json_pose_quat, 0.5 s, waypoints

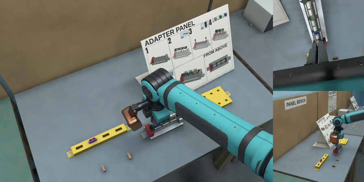R 552 165 88, 0 0 -100, -99 -12 0, 5. Camera 124 390 965, 54 -20 -82, -34 -94 0
{"arm": {"position": [0.552, 0.165, 0.088], "rotation": [0.001, 0.749, -0.663, 0.000], "gripper": 0.005}}

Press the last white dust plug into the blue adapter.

{"arm": {"position": [0.552, 0.163, 0.083], "rotation": [-0.001, 0.749, -0.663, 0.001], "gripper": 0.000}}
